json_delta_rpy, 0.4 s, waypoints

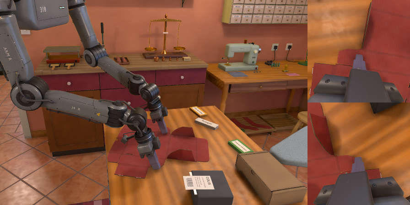R 515 -165 19, 36 -2 -93, -3 -100 1, 0. L 520 100 19, 36 -1 -93, -2 -100 0, 0. Base. Camera 596 -900 624, -12 90 -42, 99 14 2

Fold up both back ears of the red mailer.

{"right": {"position": {"x": -2.8, "y": 19.8, "z": 30.0}, "rotation": {"roll": 0.8, "pitch": -0.4, "yaw": 0.8}}, "left": {"position": {"x": -3.2, "y": -1.1, "z": -8.0}, "rotation": {"roll": -0.4, "pitch": -0.2, "yaw": 0.3}}, "base": {"forward": -0.2, "left": 0.4, "turn_left": 0.0}}
